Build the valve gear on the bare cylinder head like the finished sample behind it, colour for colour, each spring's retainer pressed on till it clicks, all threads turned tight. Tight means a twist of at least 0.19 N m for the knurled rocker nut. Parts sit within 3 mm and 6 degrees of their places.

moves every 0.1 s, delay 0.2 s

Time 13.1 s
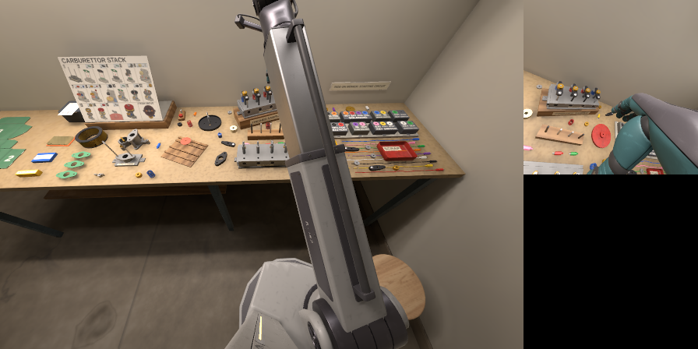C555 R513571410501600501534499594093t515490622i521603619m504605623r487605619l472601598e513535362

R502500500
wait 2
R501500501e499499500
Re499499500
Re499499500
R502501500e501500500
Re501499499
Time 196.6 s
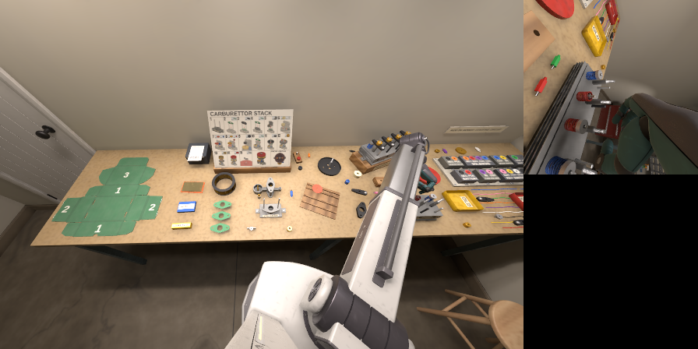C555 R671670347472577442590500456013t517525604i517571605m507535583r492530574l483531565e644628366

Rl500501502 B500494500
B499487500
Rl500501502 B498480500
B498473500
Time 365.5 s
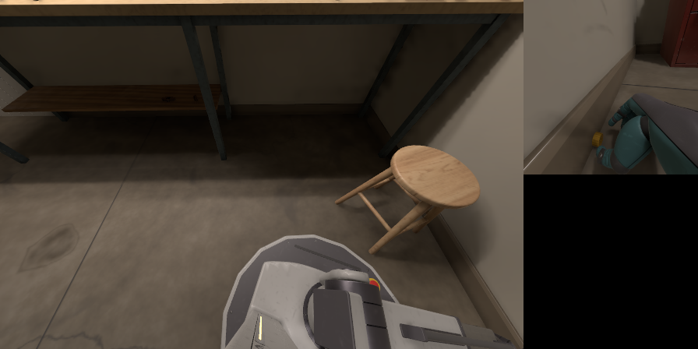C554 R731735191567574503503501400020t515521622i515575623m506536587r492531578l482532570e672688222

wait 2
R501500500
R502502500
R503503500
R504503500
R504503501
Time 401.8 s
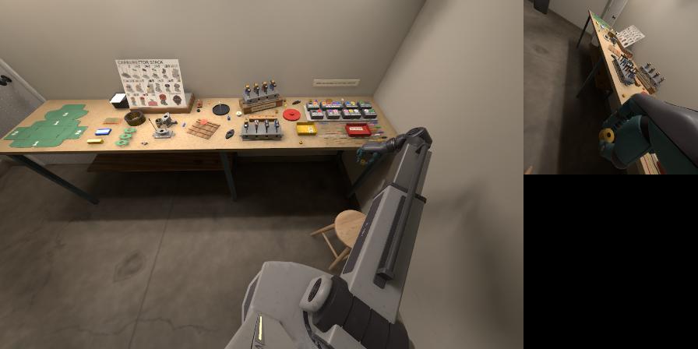C555 R622666388501600500418501557017t515530622i524561623m506563623r492529564l483531556e632617356

R451501511500478501500
R470500507500486501500
R491500502
hold
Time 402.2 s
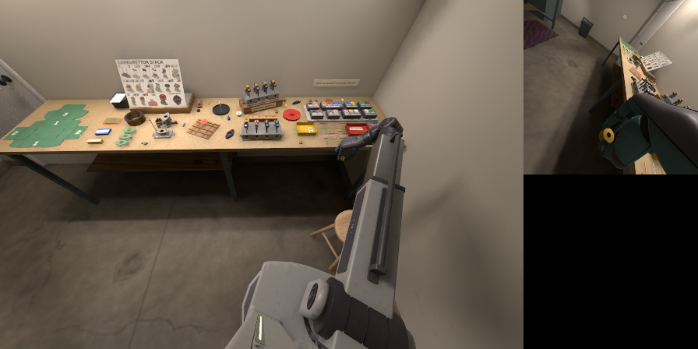C555 R599667394500600500403500526017t515530622i524561623m506563623r492529564l483531556e615617369

hold
hold
hold
hold
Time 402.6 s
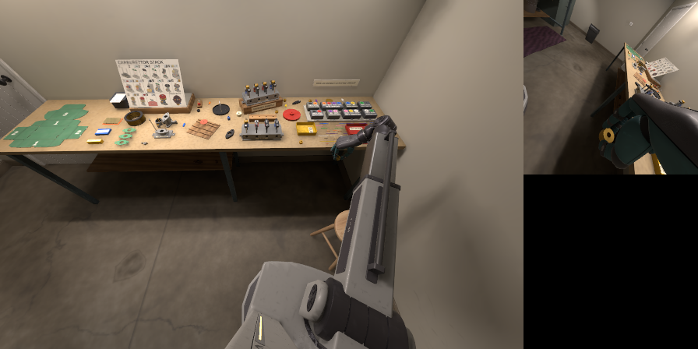C555 R596667395500600500403500522017t515530622i524561623m506563623r492529564l483531556e613617370

R502500500
hold
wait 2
R477501505500490500500
R454501508500480500500
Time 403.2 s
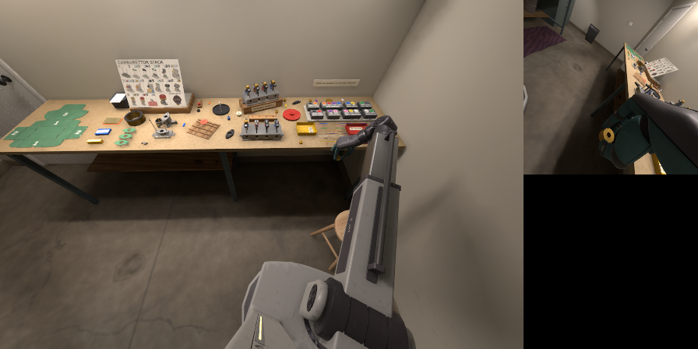C555 R597667395500600500403500522017t515530622i524561623m506563623r492529564l483531556e614617370

R447500508500477500500
R447500507500477500500
R448500506500478501500
R450500505500479501500
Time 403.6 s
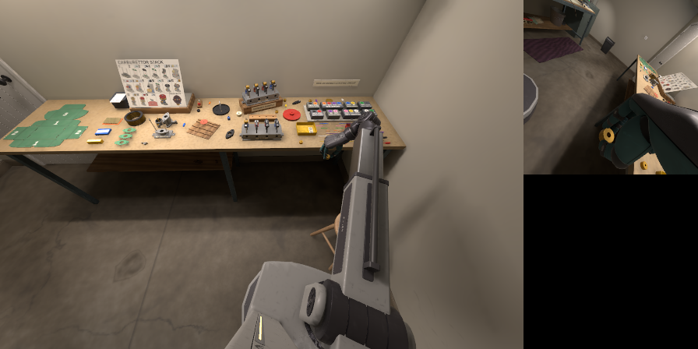C555 R581667397500600500400500498017t515530622i524561623m506563623r492529564l483531556e600618378

R460500504500483501500
R471500502500489501500
R486500501500495501500
hold
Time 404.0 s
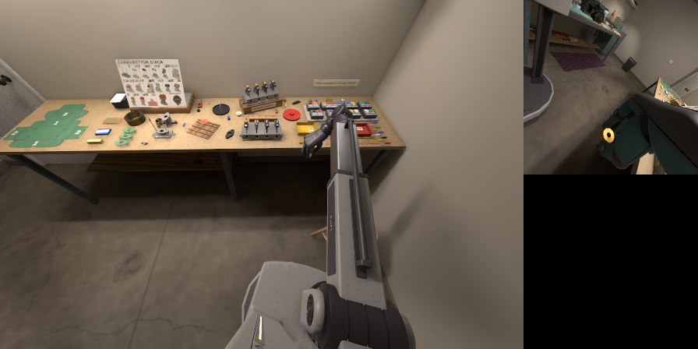C555 R559667399500600500405500468017t515530622i524561623m506563623r492529564l483531556e579618388

R501500500500500500500
hold
hold
B503504500
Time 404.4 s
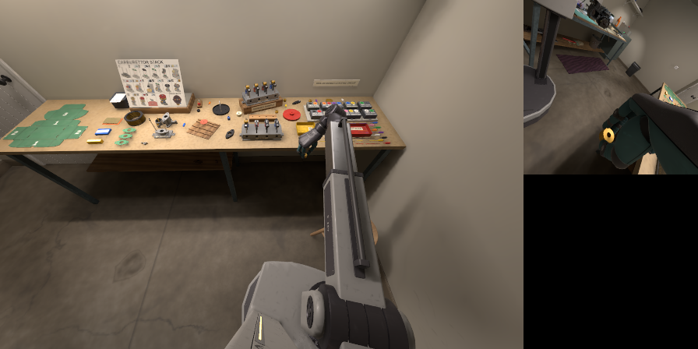C555 R555667400500600500407500463017t515530622i524561623m506562623r492529564l483531556e575618389

B509511500
Rm499491496 B516519500
B523526500
B528533500
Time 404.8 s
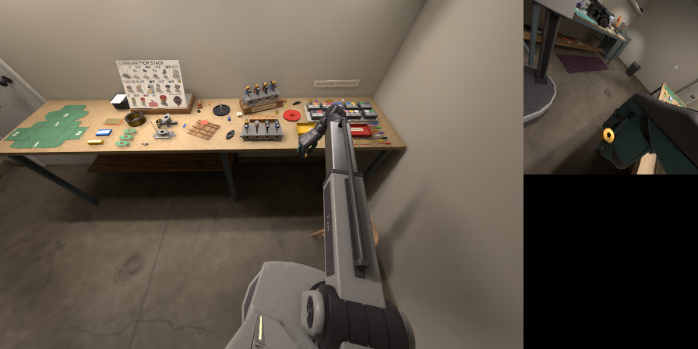C555 R555667401500600500407500464017t515530622i524561623m506562623r492529564l483531556e574618391

B532539499
B536544499
R500500501 B540547500
B542549500
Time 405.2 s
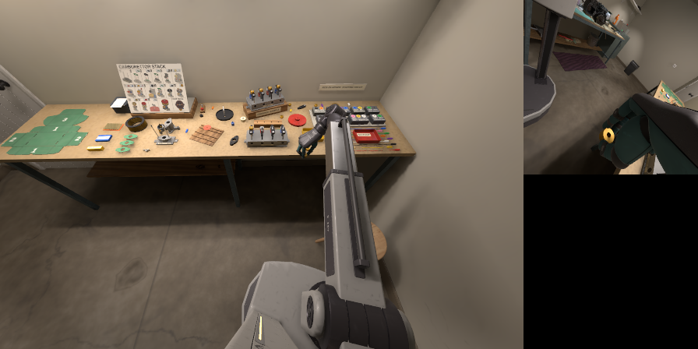C555 R555665402500600500407500464017t515530622i524561623m506562623r492529564l483531556e574616392

B542550499
B543551499
B542550500
B539547500
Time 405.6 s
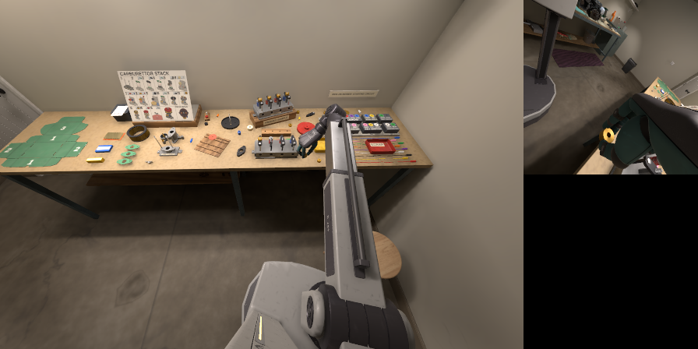C555 R554668401500600500407500463017t515530622i524561623m506562623r492529564l483531556e575618391

B536543500
B532538500
B527532500
B522526499
